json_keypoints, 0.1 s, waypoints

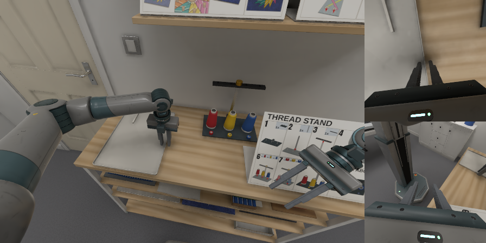R 332 -270 146, -35 69 -64, 89 45 0, 49. L 578 136 21, 0 1 -100, -6 -100 -1, 25. Base. Head 6 45. Camera 136 7 627, 70 7 -71, 10 -99 0
{"right": {"points": [373.5, -352.2, 222.6, 301.0, -285.4, 146.0, 362.3, -254.3, 145.9]}, "left": {"points": [578.7, 135.3, 141.4, 577.1, 113.7, 21.3, 579.8, 158.5, 21.6]}, "base": [0.0, 0.0, 0.000], "head": [0.104, 0.786]}

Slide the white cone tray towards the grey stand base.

{"right": {"points": [373.2, -351.3, 222.4, 300.8, -284.5, 145.8, 362.2, -253.5, 145.6]}, "left": {"points": [578.1, 136.3, 137.8, 577.0, 113.4, 17.9, 579.6, 158.3, 17.7]}, "base": [0.0, -0.1, 0.000]}
